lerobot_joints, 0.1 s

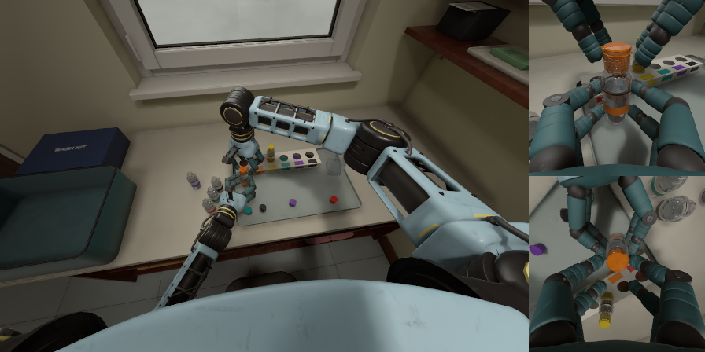R joints 74 12 -79 81 73 -95 12, 486 -2 132, 0 0 -100, 58 81 0, 29, tips 19 -23 131, 19 23 131, -19 23 131, -19 -22 131. L joints -17 10 -32 112 -33 -17 123, 467 12 72, 89 -41 -21, -42 -91 -1, 25, tips 18 21 130, 19 -21 131, -19 -22 130, -19 21 130. Torso joints 695. Base. Head -8 56. Camera 123 -10 603, 55 -8 -83, -14 -99 0
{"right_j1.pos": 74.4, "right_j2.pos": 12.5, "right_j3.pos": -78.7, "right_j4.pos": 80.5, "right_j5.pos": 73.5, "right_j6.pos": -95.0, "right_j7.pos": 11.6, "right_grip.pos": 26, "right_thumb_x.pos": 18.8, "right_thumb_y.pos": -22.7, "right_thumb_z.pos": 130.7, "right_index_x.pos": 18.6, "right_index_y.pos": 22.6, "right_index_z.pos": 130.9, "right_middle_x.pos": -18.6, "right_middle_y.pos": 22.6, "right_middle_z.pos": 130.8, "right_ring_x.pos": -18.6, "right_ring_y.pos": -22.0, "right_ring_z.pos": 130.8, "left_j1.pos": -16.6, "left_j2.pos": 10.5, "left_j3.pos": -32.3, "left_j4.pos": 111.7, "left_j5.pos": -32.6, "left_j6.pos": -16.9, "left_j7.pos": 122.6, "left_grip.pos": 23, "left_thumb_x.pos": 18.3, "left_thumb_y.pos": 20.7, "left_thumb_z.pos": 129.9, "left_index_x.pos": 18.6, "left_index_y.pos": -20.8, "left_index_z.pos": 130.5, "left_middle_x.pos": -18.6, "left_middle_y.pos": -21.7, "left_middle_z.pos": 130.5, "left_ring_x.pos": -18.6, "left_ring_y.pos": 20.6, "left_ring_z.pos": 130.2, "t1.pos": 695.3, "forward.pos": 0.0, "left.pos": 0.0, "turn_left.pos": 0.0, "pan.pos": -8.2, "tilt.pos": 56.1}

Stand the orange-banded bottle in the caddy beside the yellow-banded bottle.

{"right_j1.pos": 75.3, "right_j2.pos": 11.7, "right_j3.pos": -79.6, "right_j4.pos": 79.6, "right_j5.pos": 73.9, "right_j6.pos": -94.1, "right_j7.pos": -3.8, "right_grip.pos": 26, "right_thumb_x.pos": 18.8, "right_thumb_y.pos": -22.7, "right_thumb_z.pos": 130.7, "right_index_x.pos": 18.6, "right_index_y.pos": 22.9, "right_index_z.pos": 130.8, "right_middle_x.pos": -18.6, "right_middle_y.pos": 22.9, "right_middle_z.pos": 130.9, "right_ring_x.pos": -18.6, "right_ring_y.pos": -22.3, "right_ring_z.pos": 130.8, "left_j1.pos": -16.6, "left_j2.pos": 10.5, "left_j3.pos": -32.3, "left_j4.pos": 111.7, "left_j5.pos": -32.6, "left_j6.pos": -16.9, "left_j7.pos": 122.6, "left_grip.pos": 9, "left_thumb_x.pos": 18.4, "left_thumb_y.pos": 4.9, "left_thumb_z.pos": 123.9, "left_index_x.pos": 18.6, "left_index_y.pos": 3.7, "left_index_z.pos": 119.4, "left_middle_x.pos": -18.6, "left_middle_y.pos": 3.1, "left_middle_z.pos": 120.5, "left_ring_x.pos": -18.6, "left_ring_y.pos": -2.6, "left_ring_z.pos": 120.1, "t1.pos": 695.3, "forward.pos": -0.2, "left.pos": -0.2, "turn_left.pos": 0.0, "pan.pos": -8.3, "tilt.pos": 56.1}
